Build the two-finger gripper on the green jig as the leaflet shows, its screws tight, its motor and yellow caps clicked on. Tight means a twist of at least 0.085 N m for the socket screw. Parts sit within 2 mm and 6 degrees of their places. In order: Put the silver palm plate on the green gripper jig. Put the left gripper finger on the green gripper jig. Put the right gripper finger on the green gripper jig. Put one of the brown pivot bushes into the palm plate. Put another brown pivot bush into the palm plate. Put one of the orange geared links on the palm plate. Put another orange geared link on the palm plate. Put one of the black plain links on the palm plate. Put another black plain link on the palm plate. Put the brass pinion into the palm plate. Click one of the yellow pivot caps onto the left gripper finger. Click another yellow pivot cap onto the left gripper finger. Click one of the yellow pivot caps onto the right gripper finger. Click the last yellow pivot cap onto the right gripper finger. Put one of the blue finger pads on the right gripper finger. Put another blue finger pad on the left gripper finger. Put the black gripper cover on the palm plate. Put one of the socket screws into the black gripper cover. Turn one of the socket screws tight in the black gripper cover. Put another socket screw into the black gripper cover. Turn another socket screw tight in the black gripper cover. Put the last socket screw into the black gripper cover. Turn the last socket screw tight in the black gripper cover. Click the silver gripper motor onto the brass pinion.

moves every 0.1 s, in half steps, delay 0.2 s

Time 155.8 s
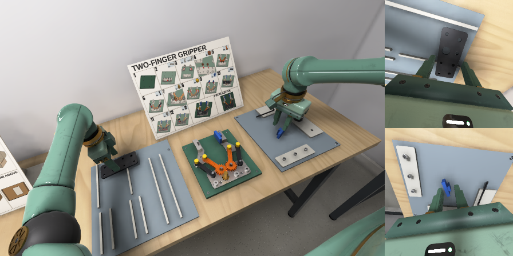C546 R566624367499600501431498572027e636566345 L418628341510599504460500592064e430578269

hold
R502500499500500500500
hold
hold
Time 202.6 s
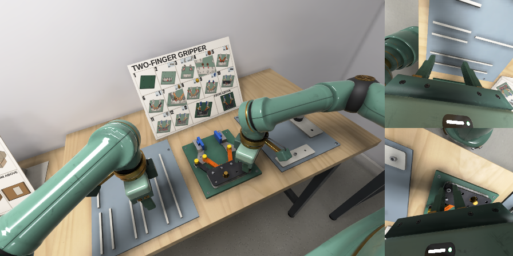C546 R529626328500600500457500410020e598577350 L458613303500600500461500592064e417568245

R499500498502382499500e495538487
R499500498502382499500
R501500497500408500500
R502500499500456500500
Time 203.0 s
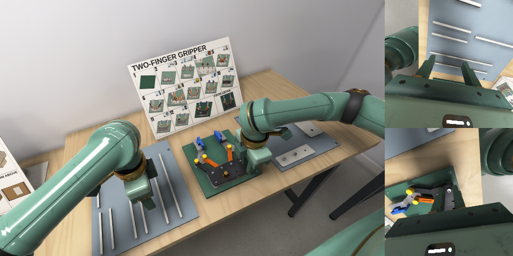C546 R529626328500600500542500409020e598586347 L458613303500600500461500592064e417568245

R500500500500488500500
hold
hold
hold
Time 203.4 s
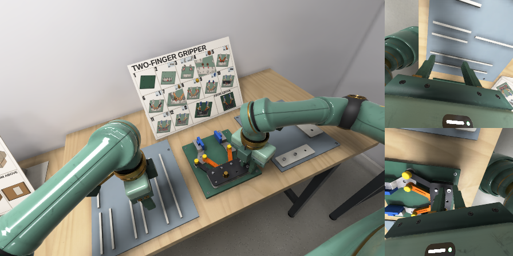C546 R529627328499600500568501427020e598590346 L458613303500600500461500592064e417568245

R502498499500500500480
hold
hold
hold
R500500500500528500500
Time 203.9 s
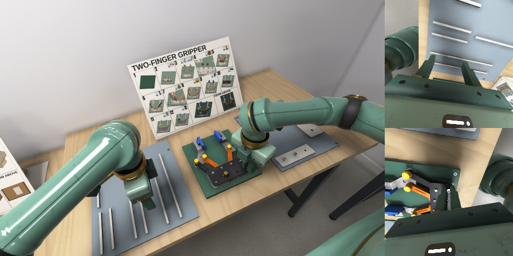C546 R529627328500600500568500427008e598589346 L458613303500600500461500592064e417568245

R500500500500574500500
R500500500500606500500e503468512
R500500500500618500500
R500498500499618498500
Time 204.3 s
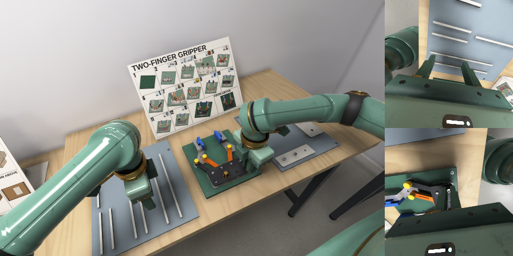C546 R529627328500600500538500408008e598587347 L458613303500600500461500592064e417568245

R500498500499620498500e502466510
R502498499500620500500
R502498499500618500500
R500498500500618500500
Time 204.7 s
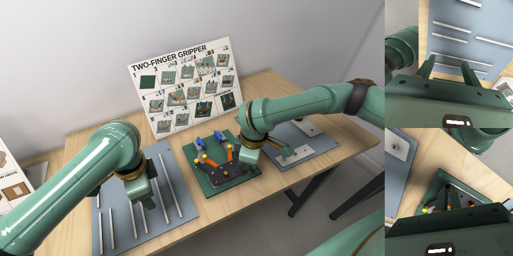C546 R529627328500600499453500412008e598579349 L458613303500600500461500592064e417568245

R500498500500618500500
R500498500500620500500e500470504
R502498499500618500500
R502498499500618500500
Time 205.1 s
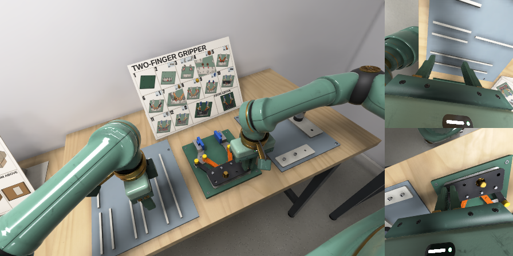C546 R529627328500600499402499480008e599572351 L458613303500600500461500592064e417568245

R502498499500620500500
R502498499500618500500
R502498499499618498500
R499498498499618498500e494470500
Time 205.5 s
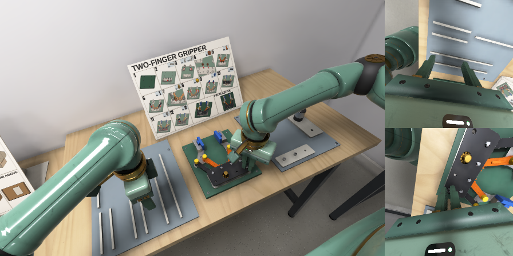C546 R529627328499600500422500563008e599565351 L458613303500600500461500592064e417568245

R499498498500620500500
R502498499500620500500
R502498499500620500500
R502498499500618500500
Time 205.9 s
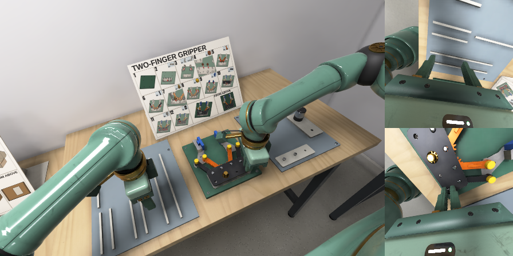C546 R529627328499600500499500600008e597558351 L458613303500600500461500592064e417568245

R500498500500618500500
R500496500500618500500
R500496500500620500500
R500496500500620500500e491468493
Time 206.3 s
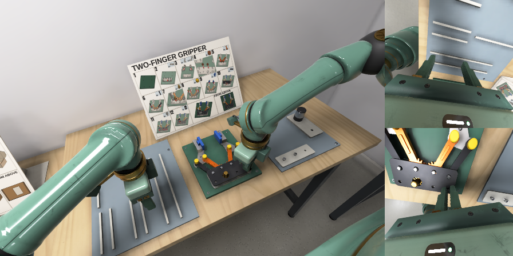C546 R530627328500600500576500565008e595550351 L458613303500600500461500592064e417568245

R502496499500620500500
R502496499500594500514
R500496500500546500512
hold
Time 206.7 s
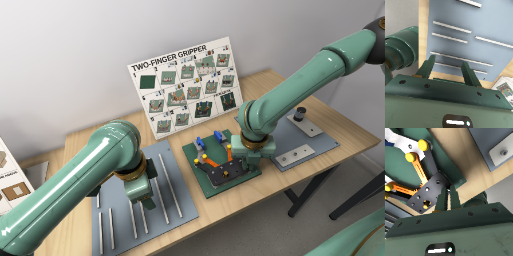C546 R530627328501600500599499483009e593543349 L458613303500600500461500592064e417568245

hold
R501500497500472500500
R501498497500426500500
R502498499500392500500
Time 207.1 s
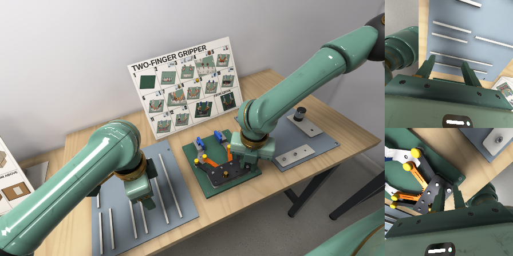C546 R530627328501600500597499474020e592541348 L458613303500600500461500592064e417568245

R502500499501382502500
R500500500501380502500
R500500500502380499500
R502500499502380499500
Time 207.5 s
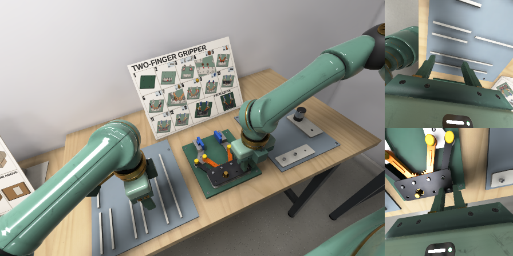C546 R530627328500600500587500549020e595547350 L458613303500600500461500592064e417568245

R502500499500382500500
R500500500500382500500
R499500498500382500500e505540502
R499500498500380500500
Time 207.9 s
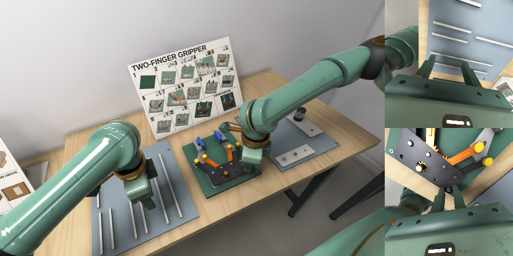C546 R530627328499600500518501598020e597554351 L458613303500600500461500592064e417568245

R500500500502380499500
R500500500503382501500
R500500500500382500500
R500500500500382500500
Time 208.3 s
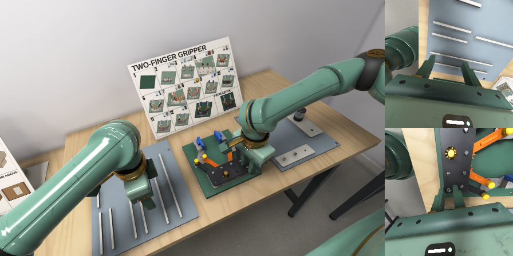C546 R529627328500600500434500576020e598562352 L458613303500600500461500592064e417568245

R499500498500382500500e503538497
R501500497500380500500
R502500499500382500500
R500500500501382502500
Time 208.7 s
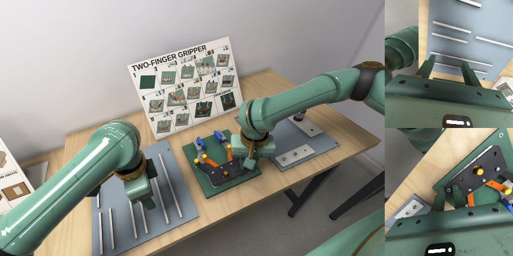C546 R529627328500600499400500498020e599569351 L458613303500600500461500592064e417568245

R499500498501382502500
R501500497500382500500e497538493
R502500499502382499500
R500502500502380499500
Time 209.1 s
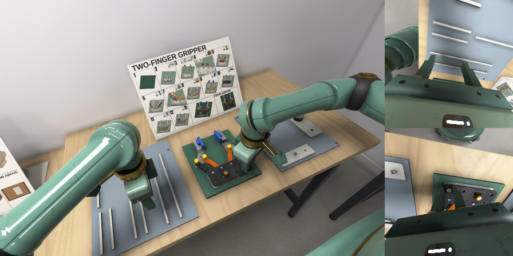C546 R529627328500600499438499422020e599576350 L458613303500600500461500592064e417568245

R500500500500382500500
R501500497500382500500e497540488
R501500497500380500500
R500500500500408500500
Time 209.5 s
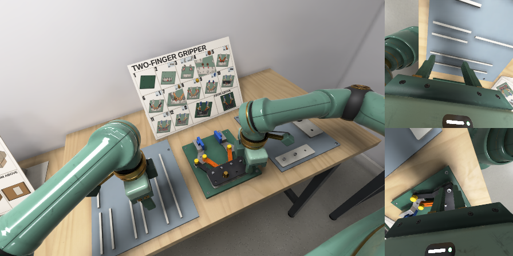C546 R529627328500600500521500402020e598583348 L458613303500600500461500592064e417568245

R500500500500454500500
hold
hold
hold
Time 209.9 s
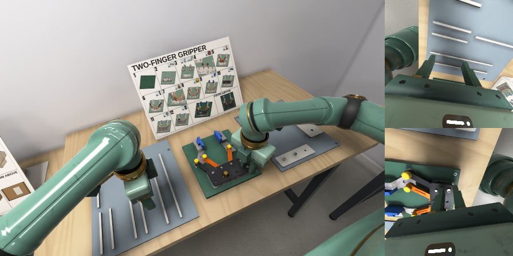C546 R529627328500600500568500427020e597589346 L458613303500600500461500592064e417568245

R502498499500502500480
hold
hold
R500500500
R500500500500526500500
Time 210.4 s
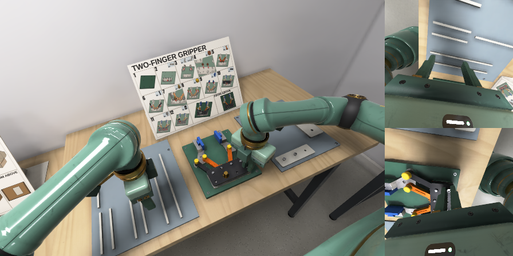C546 R529627328500600500568500426009e598589346 L458613303500600500461500592064e417568245

R500500500500572500500
R500500500500606500500e504470509
R500500500500618500500
R500500500500618500500
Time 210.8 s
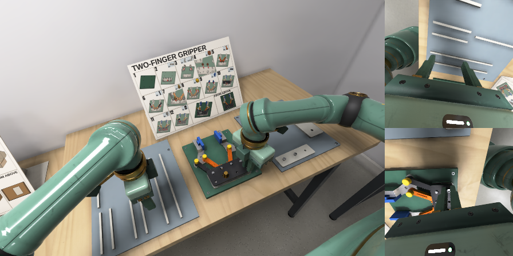C546 R529627328500600500548500412009e598587347 L458613303500600500461500592064e417568245

R500500500500620500500e502466510
R500498500500620500500
R500498500500618500500
R500498500500618500500
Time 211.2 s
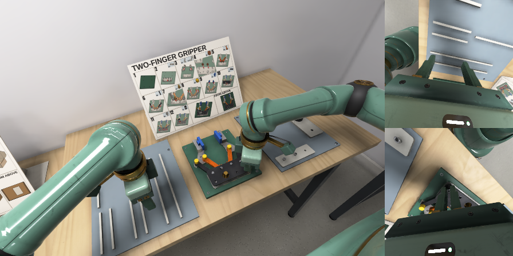C546 R529627328500600499463499407009e599580349 L458613303500600500461500592064e417568245

R500498500499620498500e500470506
R502498499499618498500
R502498499500618500500
R502498499500618500500
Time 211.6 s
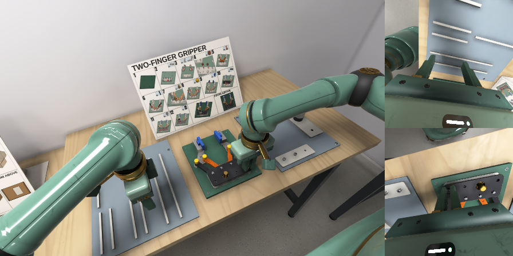C546 R529627328500600499405499469009e599572351 L458613303500600500461500592064e417568245

R502498499500618500500
R502498499500620500500
R502498499500618500500
R500498500499620498500e494472500
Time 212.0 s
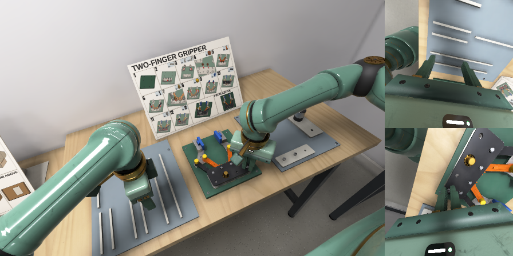C546 R529627328499600500416499554009e599565352 L458613303500600500461500592064e417568245

R500498500500620500500
R500498500500620500500
R500498500500620500500
R500498500500622500500
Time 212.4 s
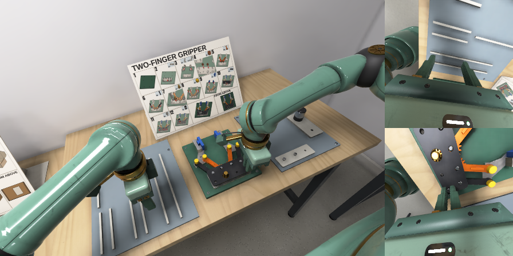C546 R530627328500600500487500599009e597558352 L458613303500600500461500592064e417568245

R500498500500620500500
R502498499500620500500
R502498499500620500500
R500496500500620500500e491470493
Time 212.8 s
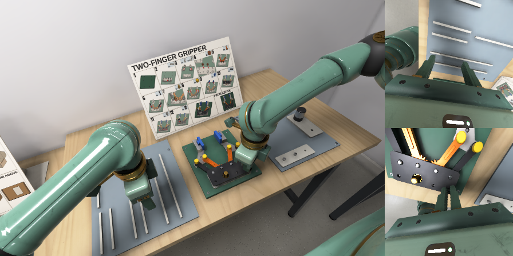C546 R530627328500600500569500573008e595550351 L458613303500600500461500592064e417568245

R500496500500620500500
R500496500500594500500
R502496499502546499500
R500496500501512502514
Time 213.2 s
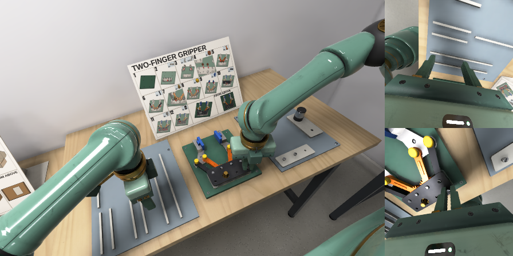C546 R530627328501600500600499492009e593543349 L458613303500600500461500592064e417568245

R500498500501502502512
R502498499500500500500
hold
hold
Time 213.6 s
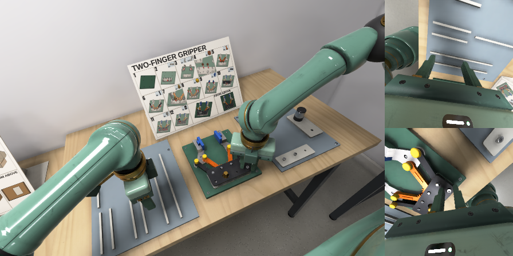C546 R530627328500600500596500472020e593541349 L458613303500600500461500592064e417568245

hold
R499482498
R501466497500496500500
R506462500500478500500
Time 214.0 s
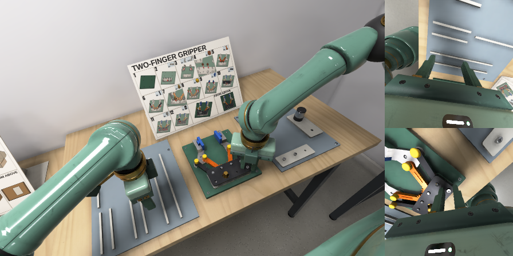C546 R530627328501600500596499472020e592541349 L458613303500600500461500592064e417568245

R514470503500458500500
R521486504500436500500
R524498505500420500500
R526504507502412499500
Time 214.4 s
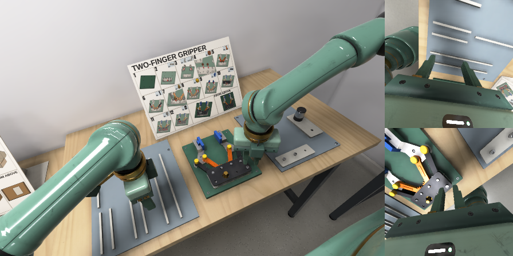C546 R532620329500600500600500494020e596538348 L458613303500600500461500592064e417568245

R526506507502410499500
R526506507500410500500
R529506508499408498500
R527506508502410499500
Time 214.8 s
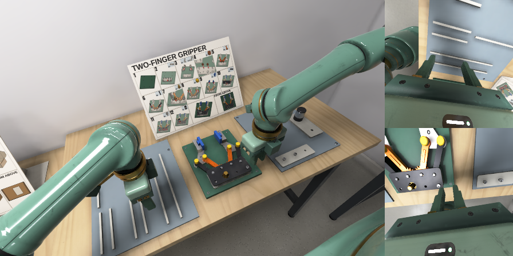C546 R537621330500600501583500556020e603544350 L458613303500600500461500592064e417568245

R526506507502410499500
R528506506500410500500
R526506507500410500500
R526506507502408499500e532536498
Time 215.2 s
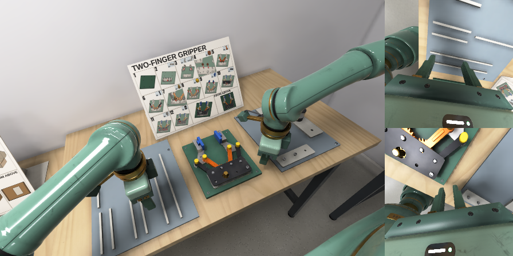C546 R543622332499600501530500595020e611551351 L458613303500600500461500592064e417568245

R526506507502410499500
R526506507500410500500
R528506506500408500500
R526506507502410499500
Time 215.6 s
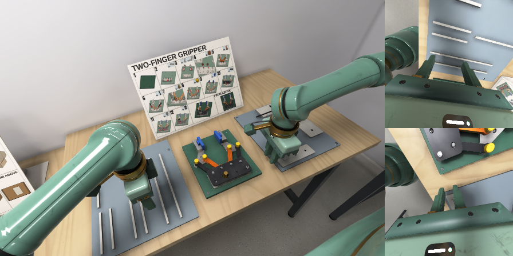C546 R548623334499600500464499593020e618558350 L458613303500600500461500592064e417568245

R526506507502410499500
R526506507499410498500
R526506507499410498500
R526506507500408500500
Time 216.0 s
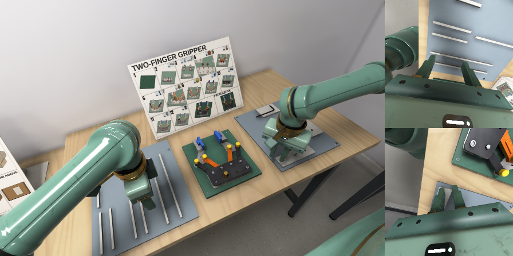C546 R554625335499600500414499551020e625563349 L458613303500600500461500592064e417568245

R526506507500410500500
R524506505500422500500
R519506503502438499500
R512512504502460499500
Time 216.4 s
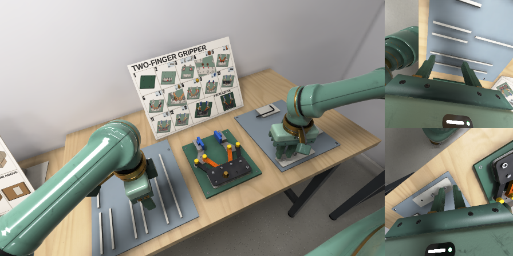C546 R559626337500600499401500487020e631568347 L458613303500600500461500592064e417568245

R507516501500478500500
R503512501
hold
R499498498500500500500
